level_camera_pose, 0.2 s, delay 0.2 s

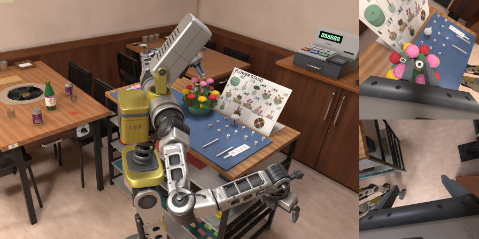R 393 782 776, 31 91 29, 69 0 -73, 110. L 193 740 1815, 54 79 -29, -46 -1 -89, 26. Base. Camera 1000, 4 51 86, 100 -7 0
R598695444531591529569500427110 L548685704554579471454499411026 B500500500

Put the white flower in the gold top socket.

L549679703
